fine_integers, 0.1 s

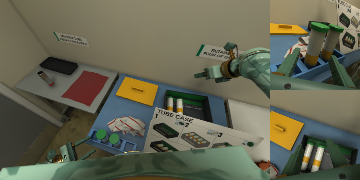R 443 -362 321, 57 13 -81, 20 -98 -2, 47. L 215 208 105, 47 -88 -8, -88 -47 1, 60. Base. Camera 95 -6 716, 58 -5 -81, -8 -100 0
44284,-36186,32064,-29005,-2773,-9307,4733,21490,20843,10507,16372,-9748,14981,6038,0,0,0

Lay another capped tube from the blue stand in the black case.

44281,-36196,32059,-29006,-2773,-9312,4733,21804,20210,10481,16381,-9759,14967,6038,2,-2,1
